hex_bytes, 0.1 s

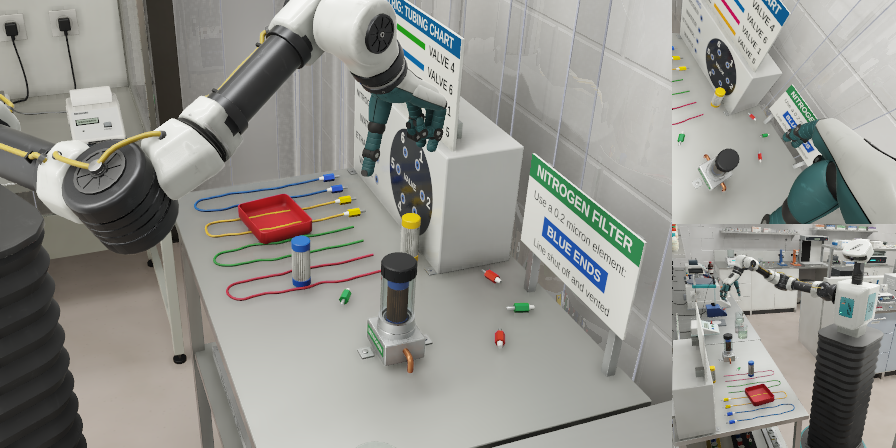R 84 478 996, -1 100 0, 70 1 72, 96, tips 15 -12 123, 24 105 124, 6 106 125, -10 40 67, -21 39 60. Base. Camera 865, 0 51 86, 100 0 0

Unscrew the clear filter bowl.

8378A6960800800800000800800800800800800800800800800800800800800800800800800
